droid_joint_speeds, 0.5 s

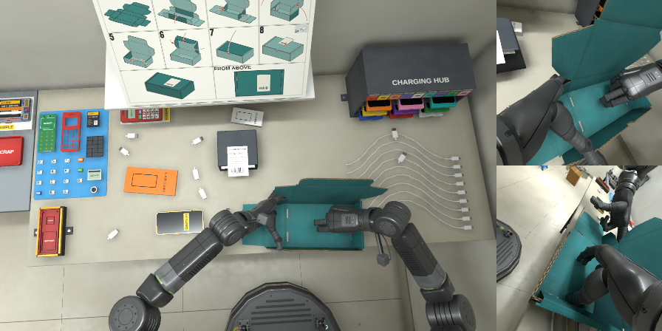R joints 45 32 -36 93 76 -84 -47, 472 -137 837, 1 0 -100, 10 99 0, 73, tips 15 3 125, 24 91 125, 6 91 125, -10 40 66, -21 39 60. L joints 68 37 -75 91 91 -47 53, 491 8 877, -42 -67 -61, -90 26 34, 96, tips 15 36 106, 20 -130 106, 4 -130 108, -9 -32 68, -18 -29 81. Torso joints 267. Base. Camera 421 124 1984, 22 -1 -98, -6 -100 0

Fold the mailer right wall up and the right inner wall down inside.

[0.00, 0.00, 0.00, 0.00, 0.00, 0.00, 0.00, 0.23, -0.001, 0.014, 0.002, 0.000, -0.006, 0.002, 0.002, -0.027, 0.000, 0.000, 0.000, 0.000, 0.000, 0.000, -0.002, -0.14, -0.04, -0.02, 0.47, -1.35, -0.07, 1.60, 0.00, 0.000, 0.000, 0.000, 0.000, 0.000, 0.000, 0.000, 0.000, 0.000, 0.000, 0.000, 0.000, 0.000, 0.000, -0.011, 0.000, 0.000, 0.000, 0.000]
